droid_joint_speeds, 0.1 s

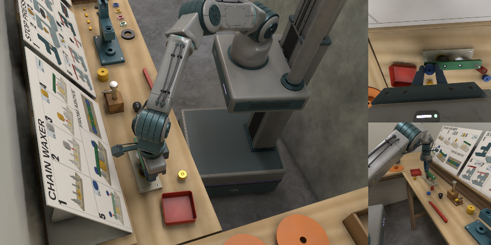R joints -33 58 39 58 -34 73 -127, 485 513 78, -1 0 -100, 23 -97 0, 27. Torso joints 448. Camera 552 1019 996, -16 -58 -79, -99 13 10

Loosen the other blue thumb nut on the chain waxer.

[0.13, 0.10, 0.30, -0.02, -0.22, 0.10, -1.66, 1.00, 0.000]
